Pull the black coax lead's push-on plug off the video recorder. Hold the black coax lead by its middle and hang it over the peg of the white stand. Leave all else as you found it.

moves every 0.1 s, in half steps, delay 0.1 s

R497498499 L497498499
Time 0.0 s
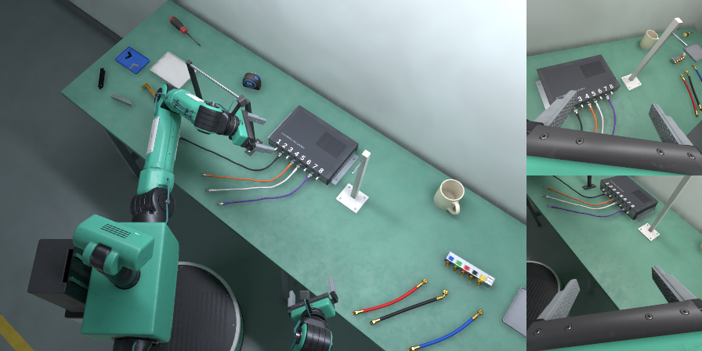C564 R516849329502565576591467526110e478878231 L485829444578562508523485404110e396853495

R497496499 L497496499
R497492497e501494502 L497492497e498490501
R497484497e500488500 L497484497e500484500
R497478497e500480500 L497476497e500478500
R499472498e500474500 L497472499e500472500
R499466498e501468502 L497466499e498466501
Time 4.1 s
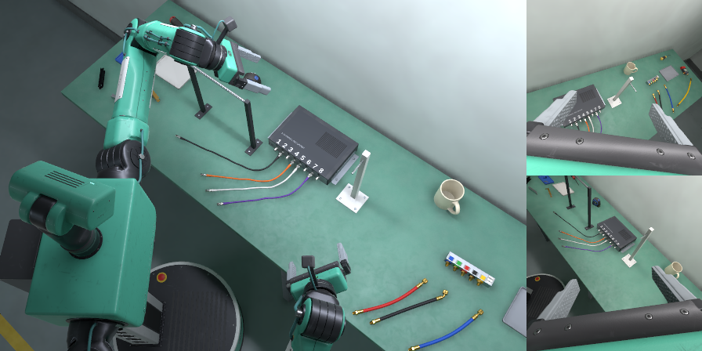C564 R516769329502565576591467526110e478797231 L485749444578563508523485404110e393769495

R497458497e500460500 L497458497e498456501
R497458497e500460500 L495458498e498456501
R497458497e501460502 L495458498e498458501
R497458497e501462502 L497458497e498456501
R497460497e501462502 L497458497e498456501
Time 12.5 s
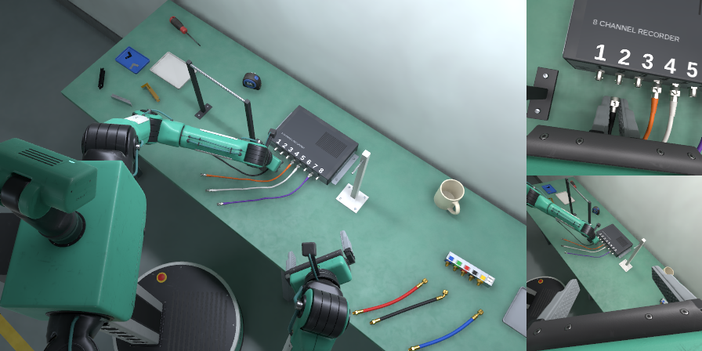C564 R516749328502565576591467526110e478778231 L489903459528589535578500437014e383833456

hold
hold
hold
hold
hold
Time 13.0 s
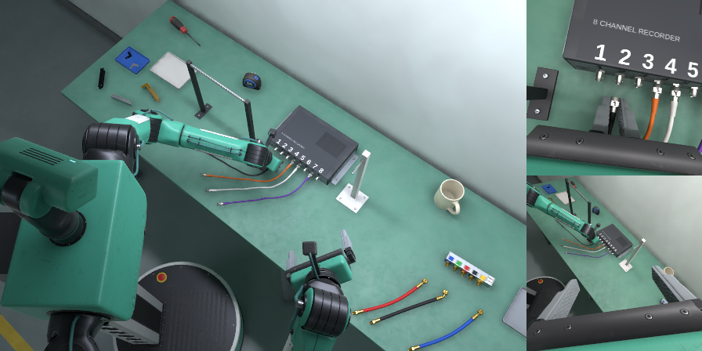C564 R515749329502565576591467526110e478778231 L489903459528589535578500437014e383833456

hold
hold
hold
hold
hold
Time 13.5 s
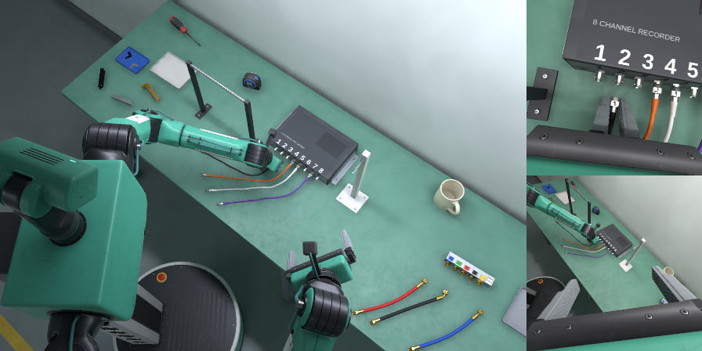C564 R516749329502565576591467526110e478778231 L489903459528589535578500437014e383833456

hold
hold
L499498498500500500510
L499498498500500500506
hold
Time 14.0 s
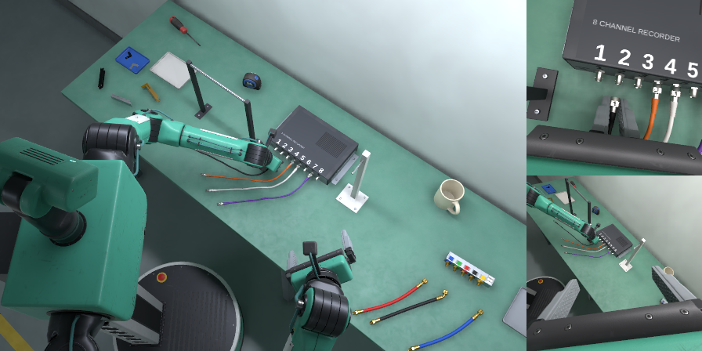C564 R516749329502565576591467526110e478778231 L489903459528589535578500437022e383833456

hold
L497488497
L494470496
L486456491500506500500
L472452483500518500500
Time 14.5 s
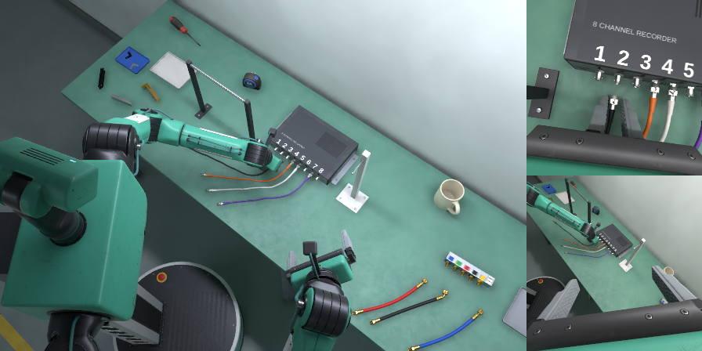C564 R516749329502565576591467526110e478778231 L488900459529589535577500437020e382831458

L461462479500528500503e462464535
L457478478501534502500e460460535
L454492477499536503500e465456536
L454498477499536503500e467452537
L453498480499538503500e472450537
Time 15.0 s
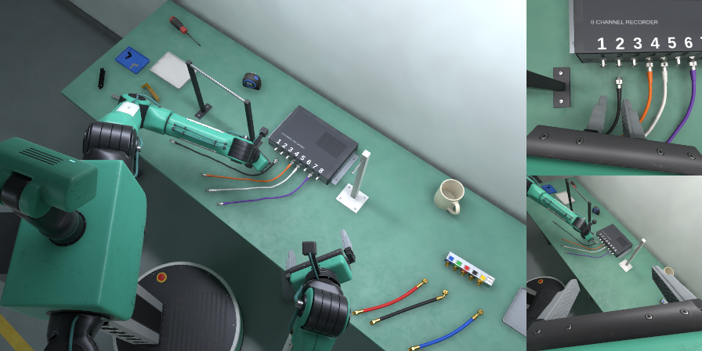C564 R515749329502565576591467526110e478778231 L479893454535590527560501420023e373822466

L454498482499538503500e476446538
L453498484501536502503e481442540
L452498487501536502500e486436540
L453498491498538501500e490434540
L453498495498538501500
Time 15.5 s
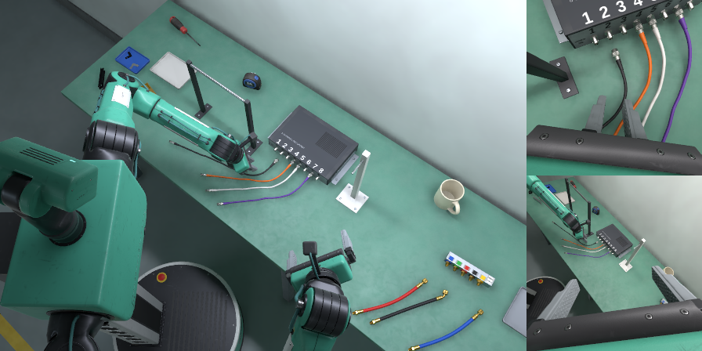C564 R516749329502565576591467526110e478778231 L466893450541590513526502404026e366803478

L452498498499536503500
L451496502499536503500
L451498507499536503503
L452498509499538503500
L452498510499536503500e533426528
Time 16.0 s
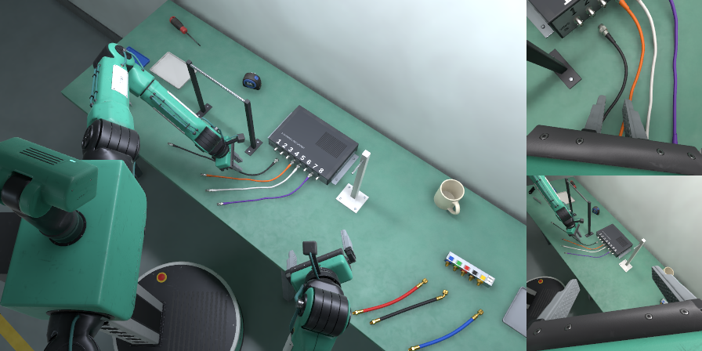C564 R516749329502565576591467526110e478778231 L454893451541591498492501400029e370782489

L452500510501534502500
L454506510501534502500
L458514508498530501500
L467522509498524501500
L478528504501514502500e525504503
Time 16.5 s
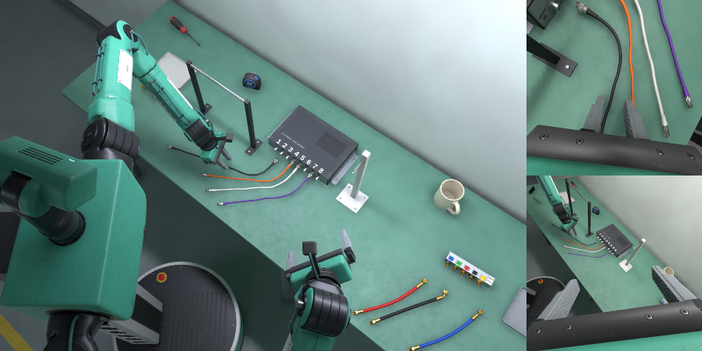C564 R516749329502565576591467526110e478778231 L443896453537592486463500407029e377771492

L490524502501506502500
L496512500500502500500
hold
L497498497
hold
